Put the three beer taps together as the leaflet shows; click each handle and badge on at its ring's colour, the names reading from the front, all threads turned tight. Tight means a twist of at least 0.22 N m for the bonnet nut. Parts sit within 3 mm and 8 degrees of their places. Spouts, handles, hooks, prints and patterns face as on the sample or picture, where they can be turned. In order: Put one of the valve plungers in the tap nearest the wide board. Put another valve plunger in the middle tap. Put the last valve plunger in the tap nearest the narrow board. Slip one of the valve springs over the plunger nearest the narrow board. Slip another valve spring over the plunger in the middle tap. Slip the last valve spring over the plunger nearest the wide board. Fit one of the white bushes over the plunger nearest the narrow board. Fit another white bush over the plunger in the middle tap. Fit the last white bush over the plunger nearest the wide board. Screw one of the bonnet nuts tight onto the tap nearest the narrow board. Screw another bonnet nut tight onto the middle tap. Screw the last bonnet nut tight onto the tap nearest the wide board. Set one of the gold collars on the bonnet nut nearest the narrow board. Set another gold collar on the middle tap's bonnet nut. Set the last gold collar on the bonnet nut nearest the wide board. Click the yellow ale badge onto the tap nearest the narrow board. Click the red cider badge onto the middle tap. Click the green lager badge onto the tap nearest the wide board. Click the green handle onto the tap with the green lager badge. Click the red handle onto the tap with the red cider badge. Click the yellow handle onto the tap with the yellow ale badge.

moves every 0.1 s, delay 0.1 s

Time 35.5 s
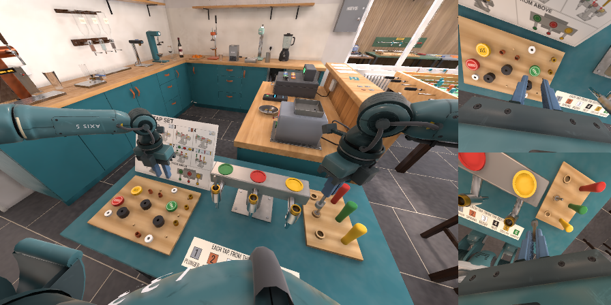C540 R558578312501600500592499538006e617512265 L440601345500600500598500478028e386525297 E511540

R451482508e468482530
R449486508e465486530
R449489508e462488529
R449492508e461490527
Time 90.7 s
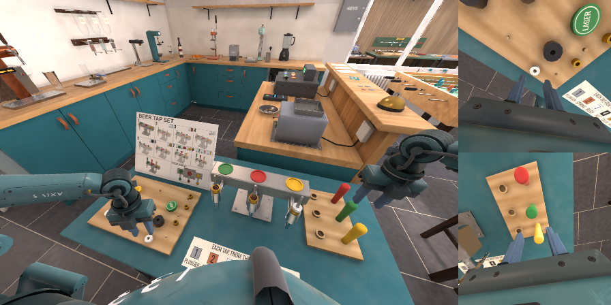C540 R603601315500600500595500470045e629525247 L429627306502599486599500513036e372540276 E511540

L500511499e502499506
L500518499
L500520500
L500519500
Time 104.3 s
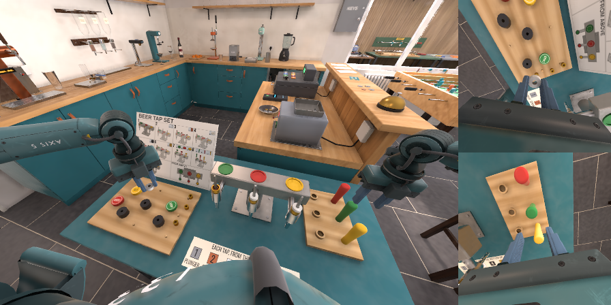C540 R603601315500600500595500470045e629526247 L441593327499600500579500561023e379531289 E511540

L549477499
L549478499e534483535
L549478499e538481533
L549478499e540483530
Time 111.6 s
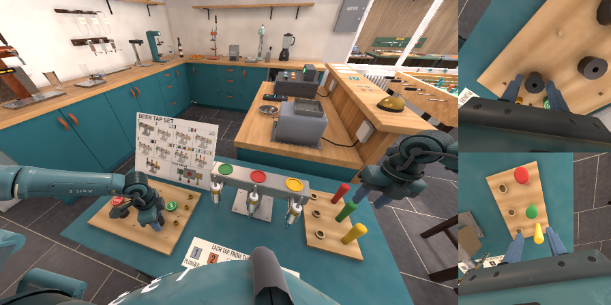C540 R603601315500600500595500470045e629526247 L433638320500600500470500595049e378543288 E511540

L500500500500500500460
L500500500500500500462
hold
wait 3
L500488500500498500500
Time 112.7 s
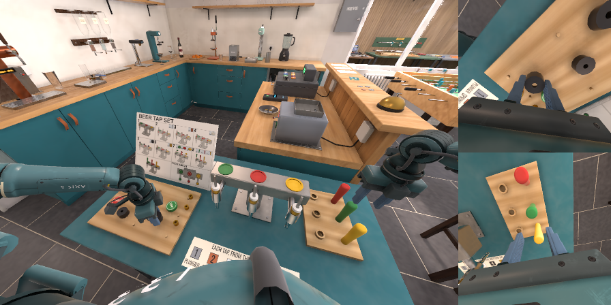C540 R603601315500600500595500470045e629526247 L434629320500600500463500593036e376540285 E511540

L524453498500479500500
L532456497500476501500e512487518
L536461496499475501500e518485527
L541465496499473500500e523485531
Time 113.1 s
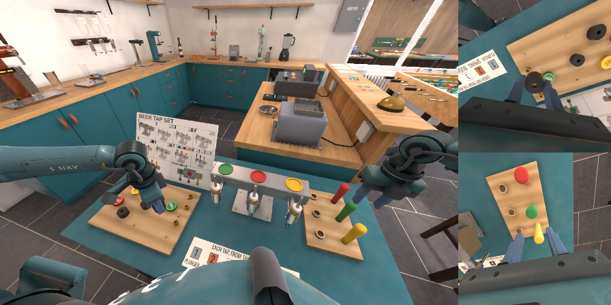C540 R603601315500600500595500470045e629526248 L446606319500600500433500574036e380534291 E511540

L543469496500472500500e526485532
L546471496500470500500e532484534
L547473496500470500500e536483533
L549476495500469500500e542483532
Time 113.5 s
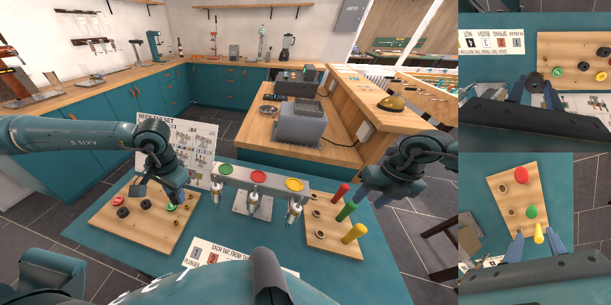C540 R603601315500600500595500470045e629526247 L465592317500600500409500541036e394527305 E511540

L549478495500468500500e546483529
L550480495499468500500e547483525
L550480496500468500500e549483521
L551480495500468500500e550481516
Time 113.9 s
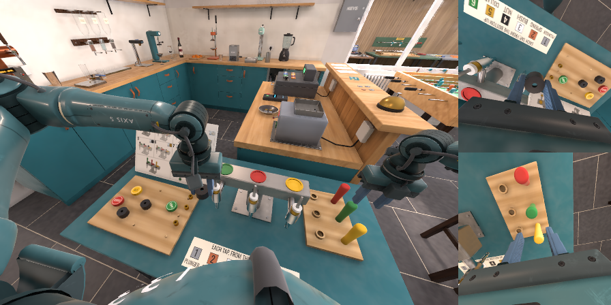C540 R603601315500600500595500470045e629526247 L486583315499600500400499496036e415520316 E511540

L551480495500468500500
L551481495500469500500
L551482496500471500500
L551483495500473499500
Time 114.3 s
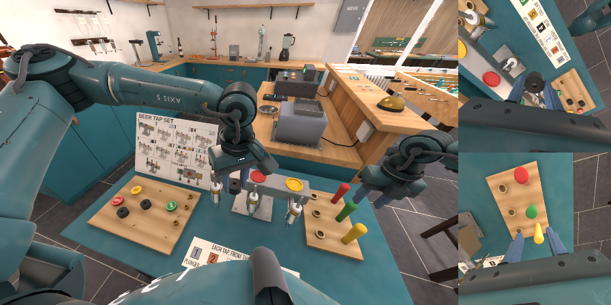C540 R603601315500600500595500470045e629526247 L508574313499600500412499452036e437512320 E511540

L552485495501474499500
L552488495501476500500
L553491495500478500500
L548500496500482500500
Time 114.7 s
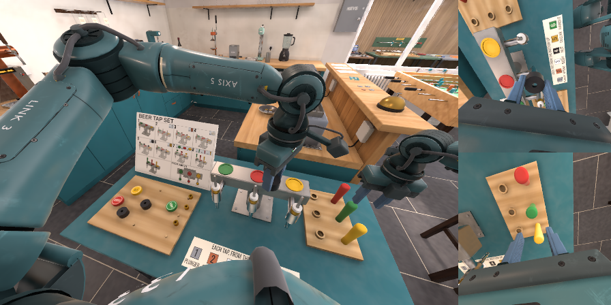C540 R603601315500600500595500470045e629526247 L531568311499600500436499423036e459508317 E511540

L540509496500485499500
L526517498500489499500
L512521500500493500500
L503514500
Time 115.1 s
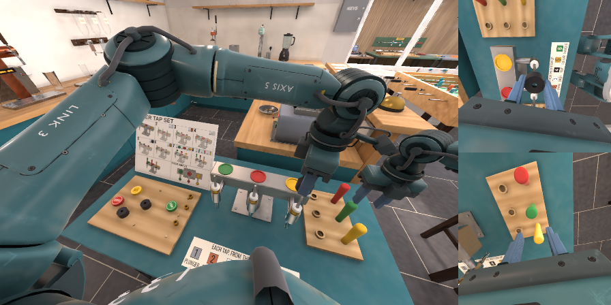C540 R603601315500600500595500470045e629526247 L545573309500600499453499412036e471511314 E511540

L500505500
hold
hold
L500504499
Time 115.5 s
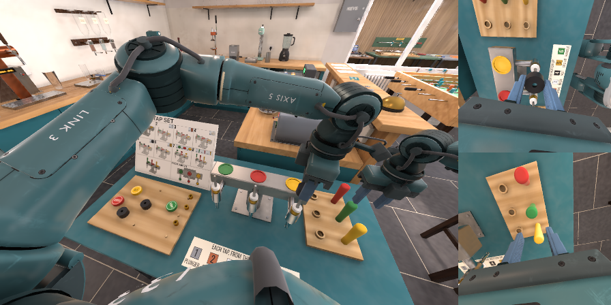C540 R603601315500600500595500470045e629526247 L546575309500600499454499411036e472512315 E511540

L500507498
L500507498
L500506499
L500510500
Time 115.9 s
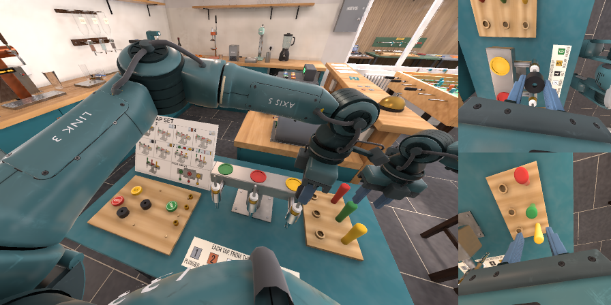C540 R603601315500600500595500470045e629526247 L546578309499600499454499411036e472513315 E511540

L500514500
L500512500
L500508500
L500505500
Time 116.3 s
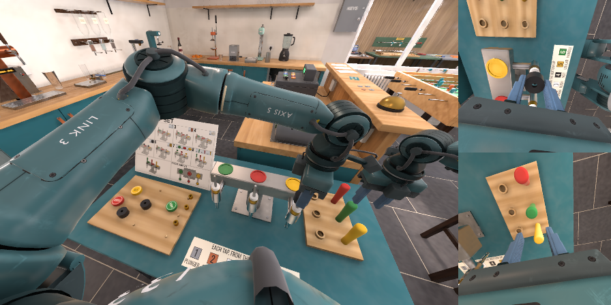C540 R603601315500600500595500470045e629526247 L546583309499600499454499411036e473515315 E511540

L500504500
L500503500
hold
hold
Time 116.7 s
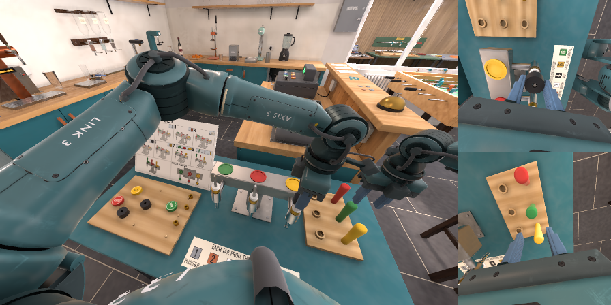C540 R603601315500600500595500470045e629526247 L546584309499600499454499411036e473516315 E511540

hold
L500511500
L500521500
L500522500
L500515500
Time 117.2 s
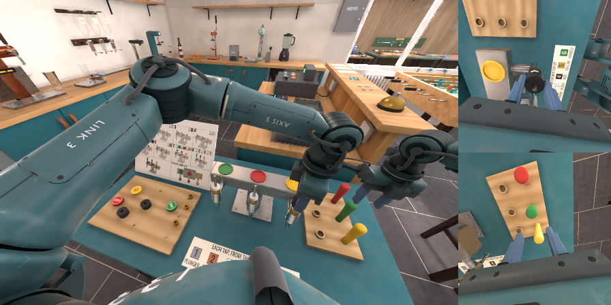C540 R603601315500600500595500470045e629526247 L546589309499600499454499411036e473518316 E511540

L500508500
hold
L500501500
hold
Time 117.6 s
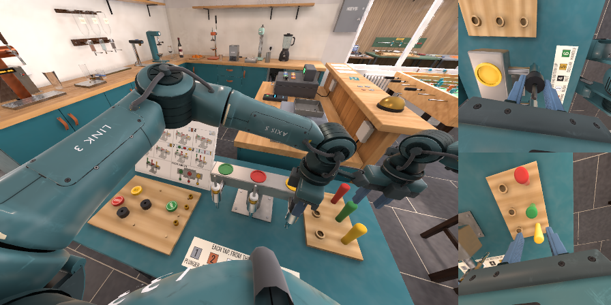C540 R603601315500600500595500470045e629526247 L546593309499600500454499411036e474520316 E511540

L500501500500504499500
L500501500500523499500
L500501500500543499500
L500501500500553499500
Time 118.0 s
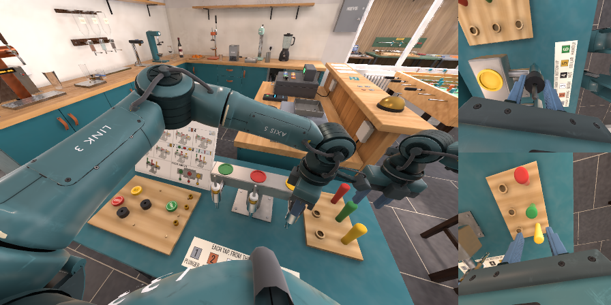C540 R603601315500600500595500470045e629526247 L546593309500600500429500430036e473521317 E511540

L500501500500556499500
L500501500500557499500
L500501500500556499500
L500501500500556499500
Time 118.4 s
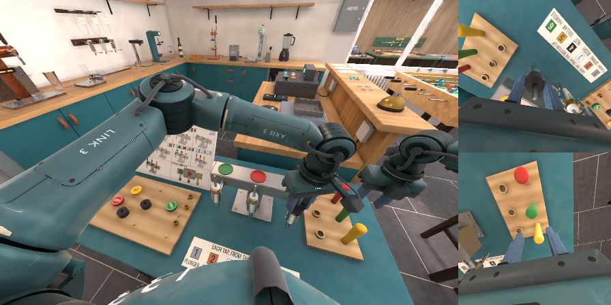C540 R603601315500600500595500470045e629526247 L546593309499600500400499504036e473524317 E511540

L500501500500557499500
L500501500499556498500
L500501500499557498500
L500501500499556499500
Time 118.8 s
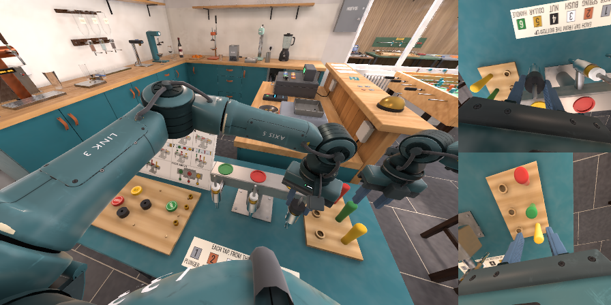C540 R603601315500600500595500470045e629526247 L546593309499600500435499576036e473527318 E511540

L500501500499556499500
L500501500499556498500
L500501500499556499500
L500501500499556499500
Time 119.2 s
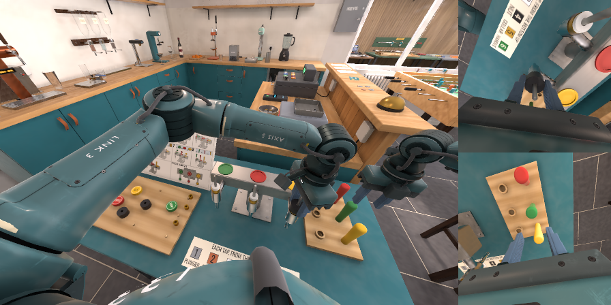C540 R603601315500600500595500470045e629526248 L546593309499600501501499600036e473529318 E511540

L500501500499556499500
L500501500499556499500
L500501500499556500500
L500501500499556500500
